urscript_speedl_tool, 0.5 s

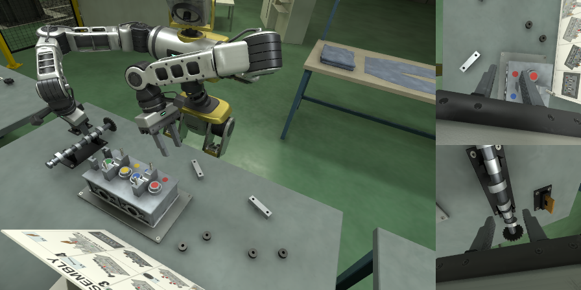R -452 559 650, -9 94 34, -87 -24 43, 49. L -93 464 479, 34 91 -24, -57 -1 -82, 41. Base. Camera 681, 6 68 73, 100 -9 0

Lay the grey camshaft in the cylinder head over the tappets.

speedl(in_tool([0.000, 0.000, 0.000, 0.00, 0.00, 0.00]), a=5) # right
rq_move(141) # right
speedl(in_tool([0.176, -0.130, 0.167, -0.11, -0.01, 0.22]), a=5) # left
rq_move(159) # left
set_base([0.000, 0.000, 0.000])
